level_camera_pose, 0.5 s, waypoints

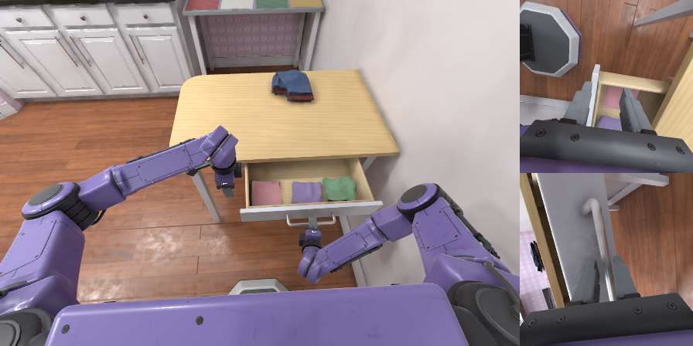R 202 800 270, 21 54 82, 3 83 -56, 24. L -98 604 326, -1 100 0, -5 0 100, 43. Base. Head -3 58. Camera 1523, 0 85 53, 100 0 0
R550700318521554582503583444024 L476651332499600500495500600043 B500500500 E500500

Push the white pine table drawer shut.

R550700320521554582503583444000
